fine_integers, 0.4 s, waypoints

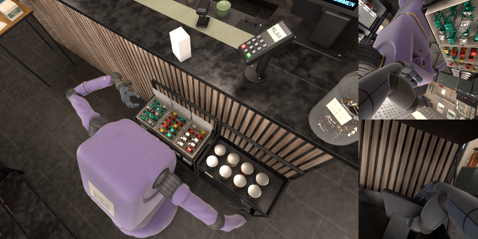R 476 -606 354, 43 35 -83, 90 -26 35, 36, tips 17 14 105, 26 66 106, 7 66 106. L 454 196 856, 22 -96 17, 84 27 47, 34, tips 17 -16 105, 26 -65 107, 7 -65 107. Camera 189 -451 1889, 27 32 -91, 61 -79 -10
47583,-60566,35420,-23218,-19037,-9083,3638,1668,1404,10508,2632,6602,10630,718,6602,10630,45368,19614,85593,11446,8681,-7042,3384,1708,-1565,10536,2632,-6509,10653,718,-6509,10654

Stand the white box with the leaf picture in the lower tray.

45601,-60399,39313,-22564,-19006,-9553,3627,1689,1462,10497,2632,6613,10627,718,6660,10626,45375,19613,85590,11447,8679,-7041,3397,1697,-1577,10536,2632,-6585,10668,718,-6490,10674
